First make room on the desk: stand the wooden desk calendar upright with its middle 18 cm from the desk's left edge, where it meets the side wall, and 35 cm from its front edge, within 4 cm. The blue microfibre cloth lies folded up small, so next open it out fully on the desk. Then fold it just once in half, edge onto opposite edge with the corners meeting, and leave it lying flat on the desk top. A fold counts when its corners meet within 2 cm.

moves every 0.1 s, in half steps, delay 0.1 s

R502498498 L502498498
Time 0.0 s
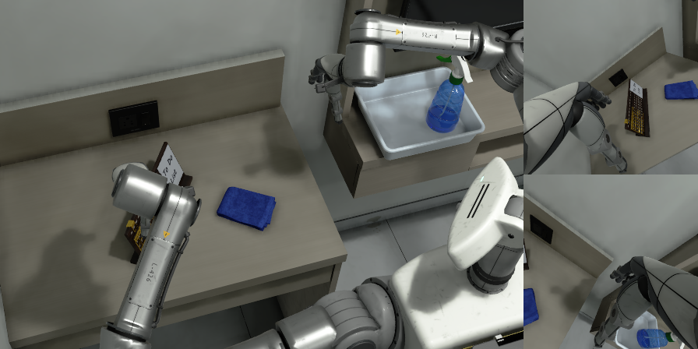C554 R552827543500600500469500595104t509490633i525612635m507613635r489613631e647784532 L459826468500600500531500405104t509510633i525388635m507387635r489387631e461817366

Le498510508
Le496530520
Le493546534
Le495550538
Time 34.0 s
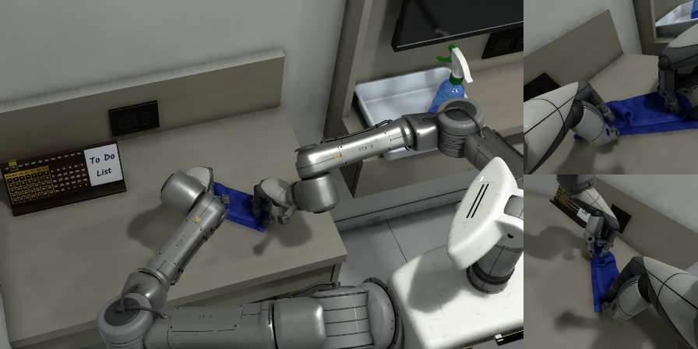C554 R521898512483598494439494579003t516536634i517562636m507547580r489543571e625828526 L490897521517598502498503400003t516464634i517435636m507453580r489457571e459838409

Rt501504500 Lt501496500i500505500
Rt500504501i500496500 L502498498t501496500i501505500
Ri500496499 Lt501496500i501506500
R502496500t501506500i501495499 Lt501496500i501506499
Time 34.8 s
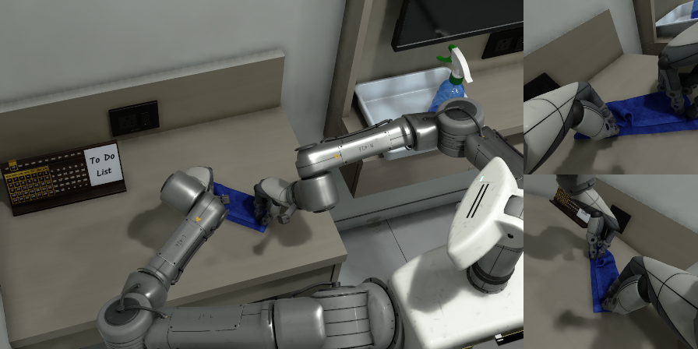C554 R521898512483598494439494579000t517540636i518557636m507547580r489543571e625828526 L490897521517598502498503400000t517459635i518442636m507453580r489457571e459838409

Rt501513496i501488496m500500496r500500497 Lt502489496i502511496m500500497r500500497
R504496498t502513496r500500497 Lm500500496
Rt502512496m500500497r500500497 Lt501488497r500500497
Rt502513496m500500497r500500497 Lt501489497m500500497r500500497
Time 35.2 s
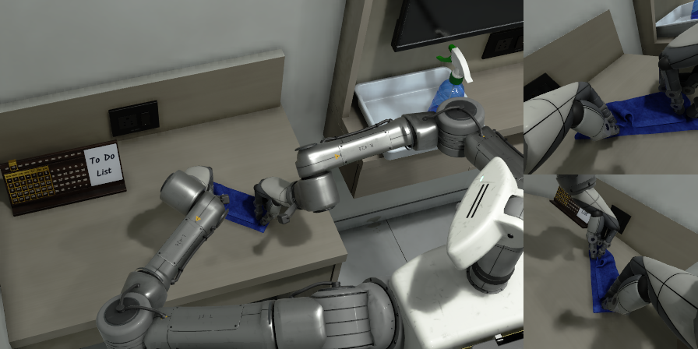C554 R521898512483598494439494579000t517540636i518557636m507547577r489543569e625828526 L490897521517598502498503400000t517459635i518443636m507453577r489456569e459838409

R500494500t502518494i503485494m500500497r500500497 L502494500t502484494i502516494m500500497r500500497
R500482502t504530488i505474488m500500497r500501497 L502482502t503473489i504527488m500500497r500500497
R498470504t506540480i508463479m500500497r500501497 L504470506t505462481i508538480m500500497r500499497
R498468504t505540480m500500497r500501497 L504466506t505462481m500500497r500499497
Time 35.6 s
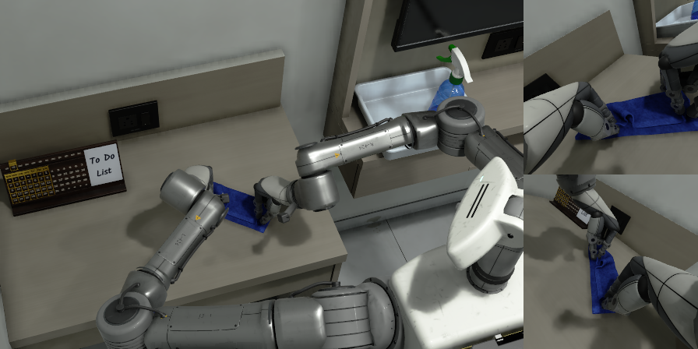C554 R521896512483598494439494579000t517541635i518557636m507547573r489544565e625827526 L490895521517598502498503400000t517458635i518443636m507453573r489456565e459837409

R498472504t505540480m500500497e498494500 L502470504t505462480i507537479m500500497
Rt505540480m500501497r500501498 L502484502t505461481m500499497r500499498
Rt505540480 Lt505461481r500499498
Rt505540480r500501499 Lt505461481m500499498
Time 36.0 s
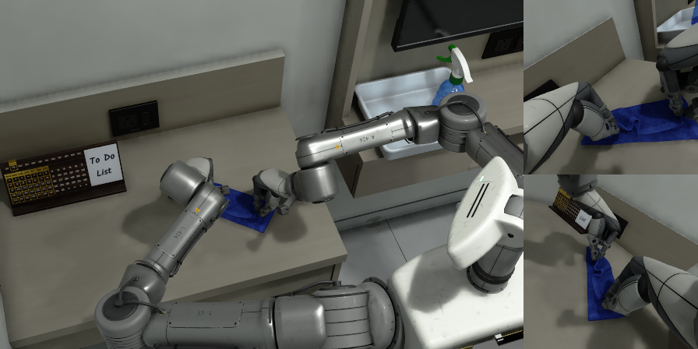C554 R520891513483598494439494579000t517541635i518556636m507547569r489545562e625825527 L490890523517598502498503400000t517458635i518444636m507453570r489455562e458834410

Rt505540480m500501499r500501499 Lt505461480m500499499r500499499
Rt505540480 L502496498t505461480
Rt505540480 Lt505461480
R510484502500502500500t505540480 L500486496500498500500t505461481
R522466510498504498500t505540480 L496468492t505461481
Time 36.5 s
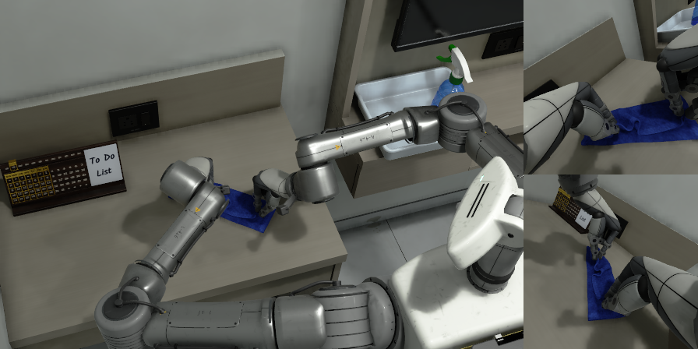C554 R520891513483598494439494579000t517541635i518556636m507549568r489546560e625825527 L490890523517598502498503400000t517458635i518444636m507451568r489454560e458834410

R534446517496506498500t505540480 L494446484498496500500t505461480
R542430517496508498500t505540480 L492432478498496500500t505461480
R546420517496510498500t505540480 L495422472498494500500t505461480
R544414515496510496500t505540480 L499418468496492500500t505461480
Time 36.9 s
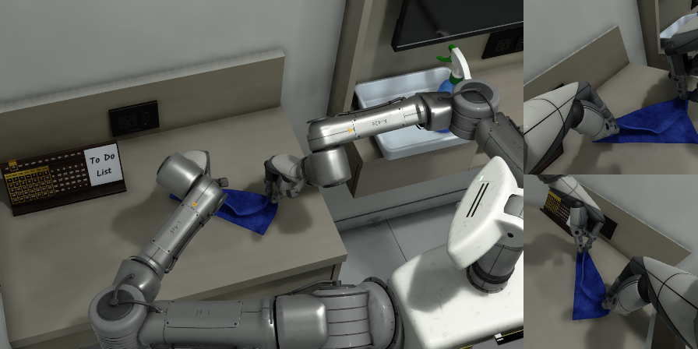C554 R527879517484598492443497582000t517541635i518556636m507549568r489546560e630818530 L488878519517599502501502400000t517458635i518444636m507451568r489454560e456827408

R544414511494512496500t505540480 L505416466494490498500t505461480
R542414505494512498500t505540480 L511416464494488498500t505461480
R542416495492514498500t505540480e526460507 L515416458494486496500t505461480e500470492
R542418485492514500500t505540480e510482504 L517418452494484496500t505461480e501430470
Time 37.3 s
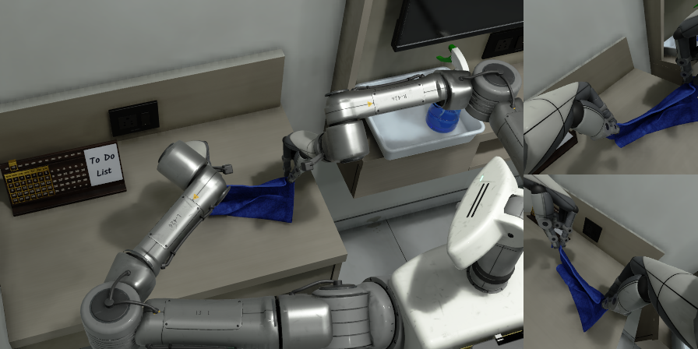C554 R536861518484598490450501587000t517541635i518556636m507549568r489546560e638807533 L489861512518598500509499400000t517458635i518444636m507451568r489454560e455815402

R539422475492514500500t505540480e516460502 L517424446492484494500t505461480
R537426471490514498500t505540480 L517424442492484496500t505461480
R531434465490516496500t505540480 L521434436490484496500t505461480
R527444459490516496500t505540480 L521442434488484496500t505461480
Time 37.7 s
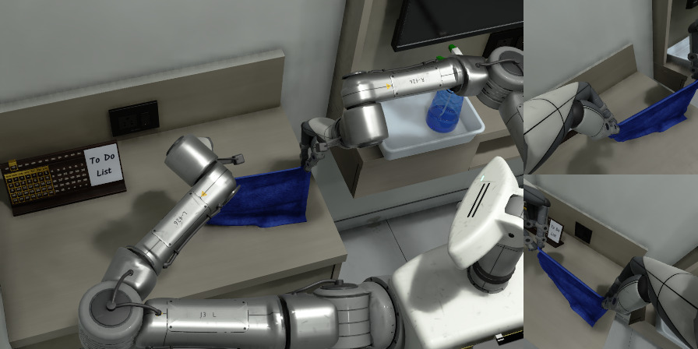C554 R543847514483598486458506591000t517541635i518556636m507549568r489546560e642798534 L492847502521598498519494402000t517458635i518444636m507451568r489454560e456798393

R523454460492514496500t505539480 L519452442490486498500t505461480
R519466468492510496500t505539480 L517466454492488498500t505461480
R512480480494506496500t505539480 L511480472494492498500t505461480
Rt505539480 L504492488t505461480
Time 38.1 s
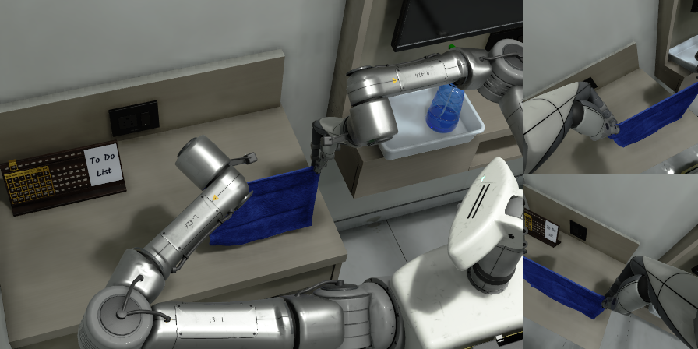C554 R547836505484597481469513594000t517541635i518556636m507549568r489546560e640791532 L497837489524597495530487405000t517458635i519444636m507451568r489454560e460784385

Rt505539480 Lt505461480
R502500502500500500500t505539480 Lt505461480
Rt505539480 Lt505461480
Rt505539480 Lt505461480
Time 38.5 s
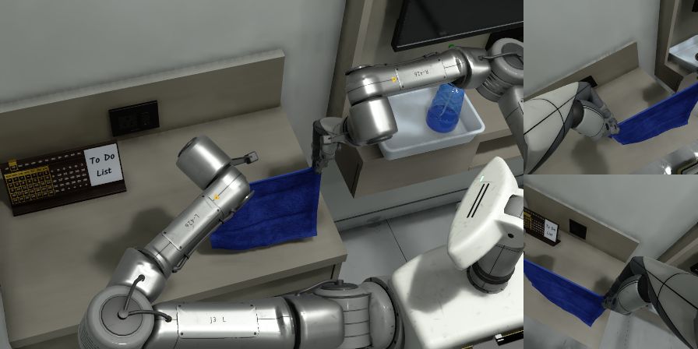C554 R547836505484597481469514594000t517541635i518556636m507549568r489546560e639791532 L497836489524597494531486406000t517458635i519444636m507451568r489454560e460783384

Rt505539480 Lt505461480
Rt505539480 Lt505461480
Rt505539480 Lt505461480
Rt505539480 Lt505461480
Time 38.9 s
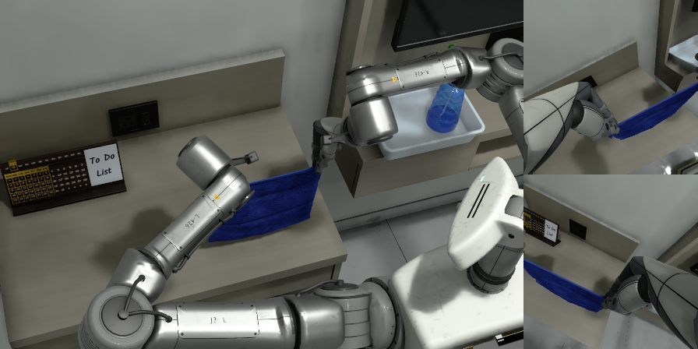C554 R547836505484597481469514594000t517541635i518556636m507549568r489546560e639791532 L497836489524597494531486406000t517458635i519444636m507451568r489454560e460783384

Rt505539480 Lt505461480
Rt505539480 Lt505461480
Rt505539480 Lt505461480
Rt505539480 Lt505461480
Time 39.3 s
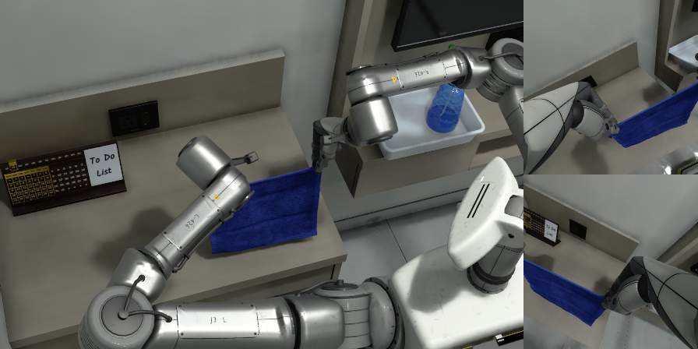C554 R547836505484597481470514594000t517541635i518556636m507549568r489546560e639791532 L497836489524597494530486406000t517458635i519444636m507451568r489454560e460783384

Rt505539480 Lt505461480
Rt505539480 Lt505461480
Rt505539480 Lt505461480
Rt505539480 Lt505461480
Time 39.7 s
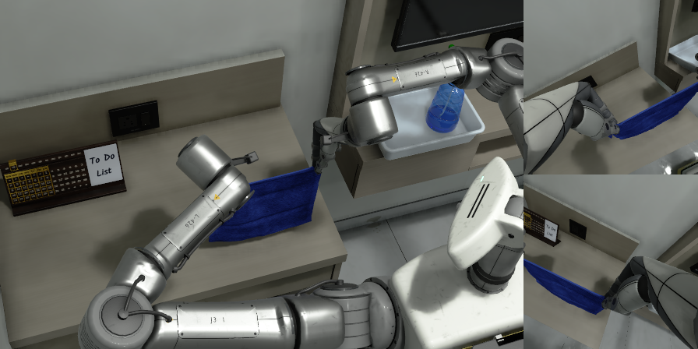C554 R547836505484597481470514594000t517541635i518556636m507549568r489546560e639791532 L497836489524597494530486406000t517458635i519444636m507451568r489454560e460783384

Rt505539480 Lt505461480
Rt505539480 Lt505461480
R502502502t505539480 L498500502t505461480
R498518518502502502500t505539480 L494516518502498502500t505461480
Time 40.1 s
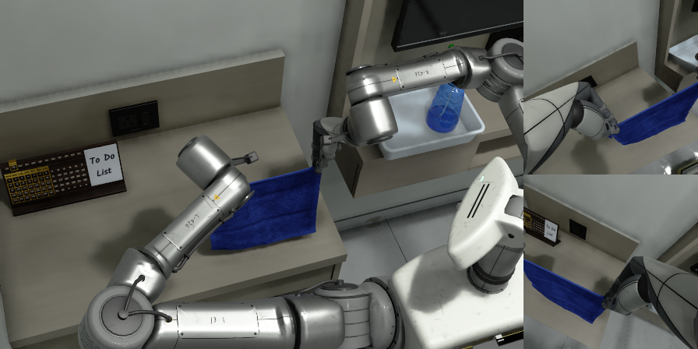C554 R547836505484597481470514594000t517541635i518556636m507549568r489546560e639791532 L497836489524597494530486406000t517458635i519444636m507451568r489454560e460783384

R491536536504504502500t505539480 L489534536504496502500t505461480
R485554554506508504500t505539480 L485554554506494500500t505461480
R483564562508510504500t505539480 L481564562508492500500t505461480
R483568564508510506500t505539480 L481568564510490500500t505461480
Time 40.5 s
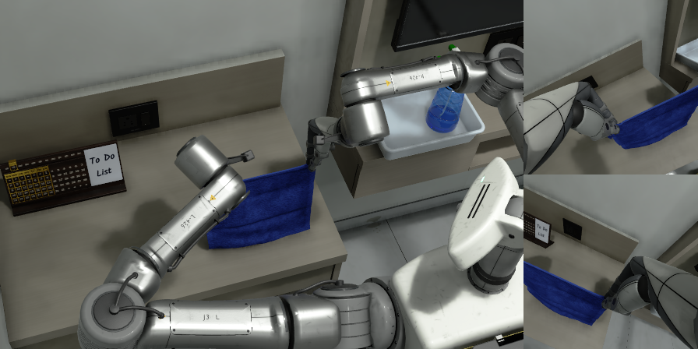C554 R545843512482597483472511595000t517541635i518556636m507549568r489546560e640795533 L495843496524597497533488406000t517458635i519444636m507451568r489454560e457793390

R485570564508510506500t505539480 L481568562510488500500t505461480
R485570564508512508500t505539480e500556504 L481570560510486500500t505461480
R485572564508512508500t505539480 L481572562510486498500t505461480
R483572564508514508500t505539480 L479572564510486498500t505461480
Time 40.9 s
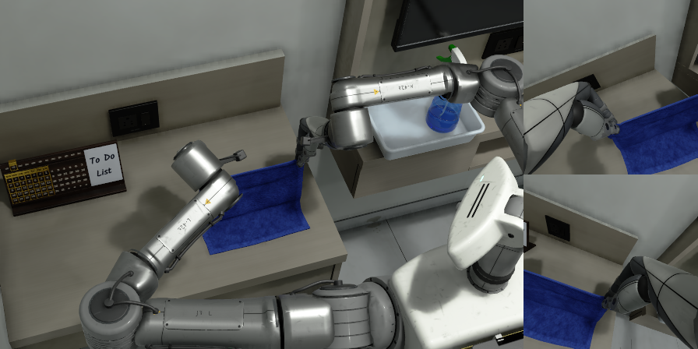C554 R540859527477597490481505598000t517541635i518556636m507549568r489546560e640804534 L490859511525597505541494409000t517458635i519444636m507451568r489454560e454810400

R483572564506514508500t505539480 L479572562510486498500t505461480
R483570564506514508500t505539480 L481572562510486500500t505461480
R485568566506514508500t505539480 L481570566508484500500t505461480
R483564570504516506500t505539480 L479566568506484498500t505462480
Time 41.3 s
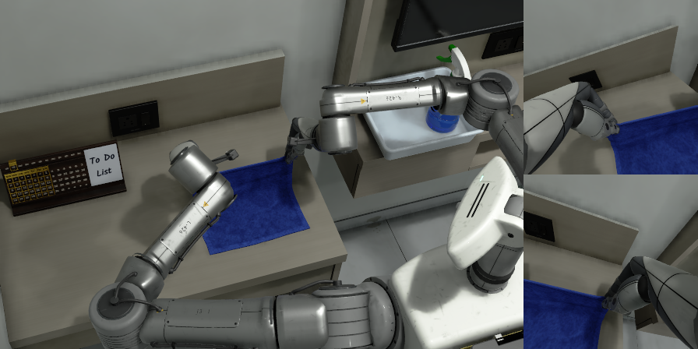C554 R535874541471596496490501600000t517541635i518556636m507549568r489546560e639814533 L485874525526596514550499413000t517458635i519444636m507451568r489454560e456827409

R481564572502516506500t505539480 L479562570504484498500t505461481
R481560574502514504500t505539480 L477560572504484498500t505461481
R481556574502514504500t505539480 L477558574504484500500t505461481e533552567
R481554576504516504500t505539480 L479556576504484500500t505461481
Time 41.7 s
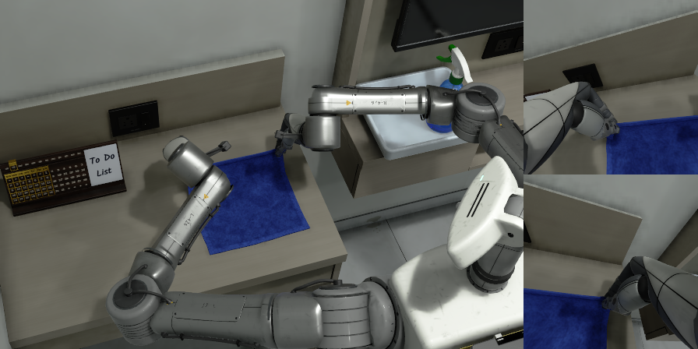C554 R531886554468595499500501600000t517541635i518556636m507549568r489546560e634822531 L481885538527595518558499419000t517458635i519444636m507451568r489454560e462841420

R481552574504516504500t505539480 L479552574502486500500t505462481
R485540562502512504500t505539480 L483542560502488500500t505462480
R491526544502508502500t505539480 L489528542502490502500t505462481
R498512524t505539480 L496514522502494502500t505461481
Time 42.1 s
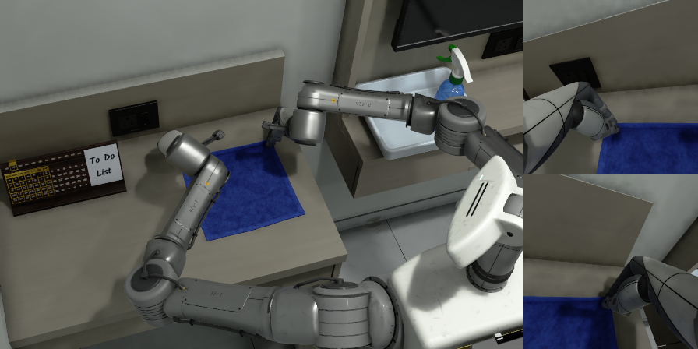C554 R526897570466594503511501599000t517541635i518556636m507549568r489546560e625828526 L476897554526594522567499425000t517458635i519444636m507451568r489454560e468849433

Rt505539480 L500504506t505462481
R504500500t505539480 Lt505462481
R504500500502502500500t505539480 Lt505462481
Rt505539480 Lt505462481
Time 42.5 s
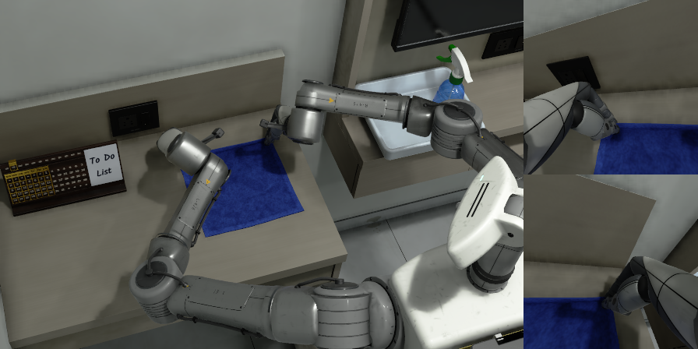C554 R526898572466594504512500599000t517541635i518556636m507549568r489546560e623828525 L475898556525594523568500426000t517458635i519444636m507451568r489454560e470851436

Rt505539480 Lt505462481
Rt505539481i507464480 Lt505462481i507535480
Rt503527488i505475488m500499503r500499502 Lt503473488i504524488m500501503r500501502
Rt500505496i501499497m500498508r500498506 Lt500496496i500501497m500501506r500502506
Rt498488499i498519501m500500508r500498507 Lt498512499i498482501m500501510r500502507
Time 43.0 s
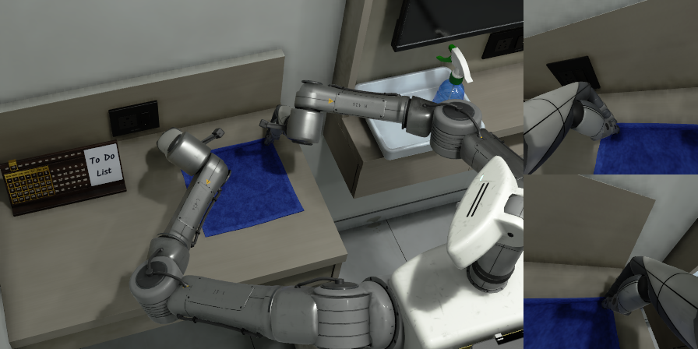C554 R526898572466594505513500599000t517541635i518556636m507549568r489546561e623829525 L475898556525594523568500426000t517458635i518444636m507452568r489454561e470851436

Rt498486499i498519499m500499508r500499506 Lt498515499i498482499m500501509r500501506
Rt498484500i498518500m500499504r500499506 Lt497516500i498482500r500501506
Rt499493500i499505499m500499504 Lt499507500i499494499m500500502
Rt500499500 Lt500501500i500499500m500500501
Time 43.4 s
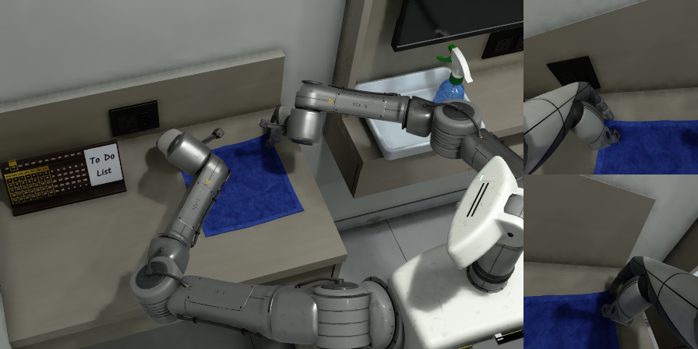C554 R526898573467594505513500599016t515528634i516574635m507547578r489544569e623829525 L475898556525594523568500427015t515471634i516427635m507453579r489456569e470851436

Ri500498500
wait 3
R502496498500500502500 L502494500
R504482502500504504500 L496482502502496500500
R506470506500506504500 L490470504504492498500
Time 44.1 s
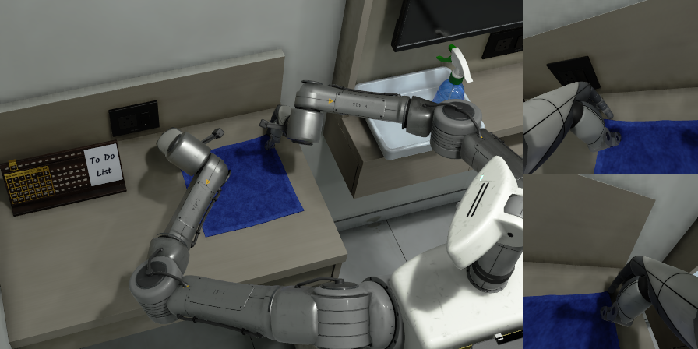C554 R526898573466594505513500599017t515527634i516574635m507547580r489543572e623829525 L475898556525594523568500426017t515473634i517426635m507453580r489457571e470851436

R506464504502510504500 L492466504504490496500
R506468500502512506500e502498500 L496468502504488496500
R504474496502512508500e500502500 L500474500506488496500
R504482496502510508500 L500480498506488496500
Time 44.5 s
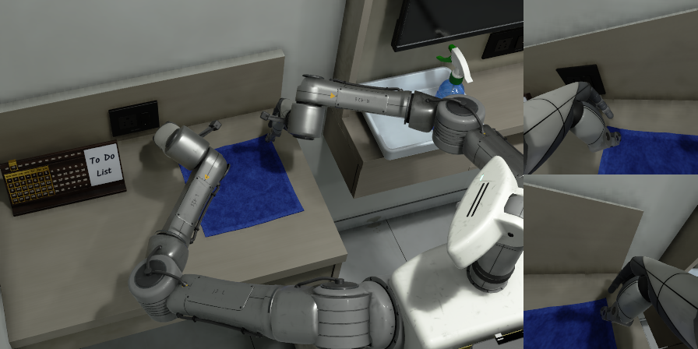C554 R526892574463593508519500598017t515527634i516574635m507547580r489543572e624826526 L473892557526593527573500431017t515473634i517426635m507453580r489457571e470849436

R502488498502506504500
L502494498500498498500
hold
hold
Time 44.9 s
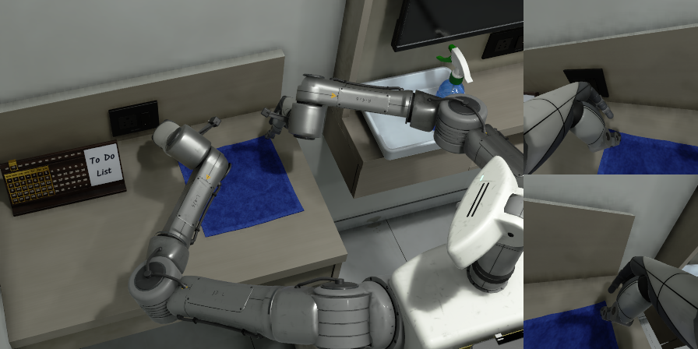C554 R526889574461591510524500597017t515527634i516574635m507547580r489543572e625826526 L473889557526591531576500435017t515473634i517426635m507453580r489457571e470850436

R496510502498512500500 L494510492500488500500
R492524506498522500500e451508473 L484524488498478498500
R492532504498518500500e454502475 L486534490498484498500
R500532504e474506485 L496532496498494498500e508510506
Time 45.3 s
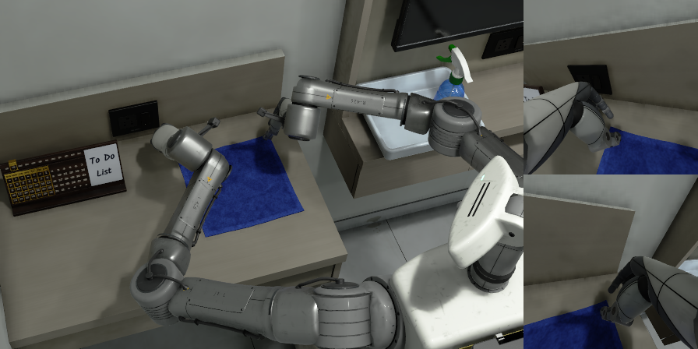C554 R525892574461591512532501595017t515527634i516574635m507547580r489543572e620826524 L471892556525591532581499442017t515473634i517426635m507453580r489457571e471852435

R504526500498502502500 L502526498498498498500
R506518498498500502500 L504516500498500498500
R502510494 L508510496
R500504490498500502500 L508504492
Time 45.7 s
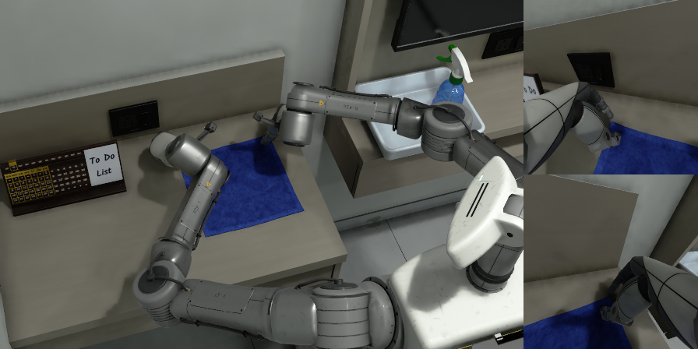C554 R525898575461591512535502594017t515527634i516574635m507547580r489543572e617828522 L470898556526591532583496444017t515473634i517426635m507453580r489457571e472854436

R498500488 L510500492
R500498490500500500500 L510498492
R500496490502500498500 L512498494502500502500
R500496490504500498500 L510498494
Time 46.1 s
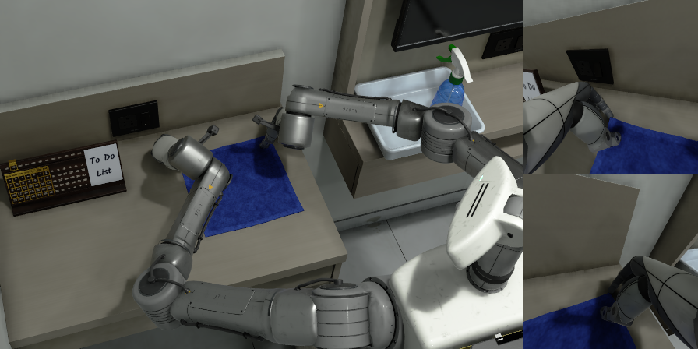C554 R524899573461591511535503594017t515527634i516574635m507547580r489543572e617829522 L472899555526591531583496444017t515473634i517426635m507453580r489457571e472855435

hold
R502498496 L504496498
R502498498
hold
Rt500501500 Lt500499500
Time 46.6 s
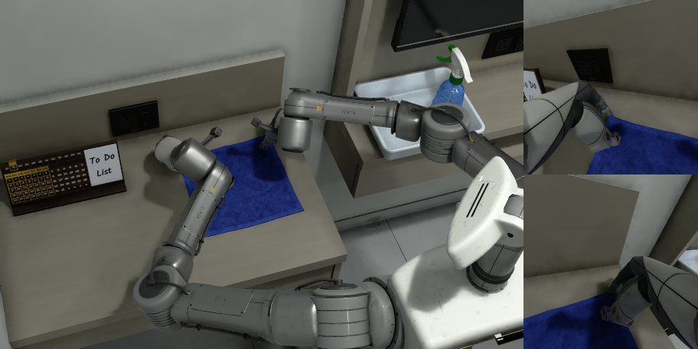C554 R524899572462591513535501594017t515527634i516574635m507547580r489543572e616828522 L473899554525591532583497444017t515473634i517426635m507453580r489457571e472855434

R502498498502500500500t501504500i500496500 L502496498t501496500i500503500
R502500498504500500500
Rt501504500 Lt501496500i500503500
Rt501503500i500496500 Lt501497500i500503500
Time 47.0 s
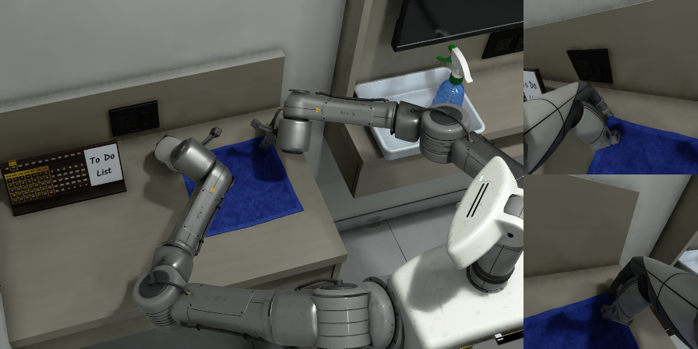C554 R524899572462591514535500594012t515531634i516571635m507547580r489543572e616828521 L473899554525591532583497444012t515469634i517428635m507453580r489457571e472855434

Rt501503500 Li500503500
Rt500503500i500496500 Lt501498500i500504500
R504498498t500504500i500496500 Lt501497500i500504500
Ri500496500 Li500504500
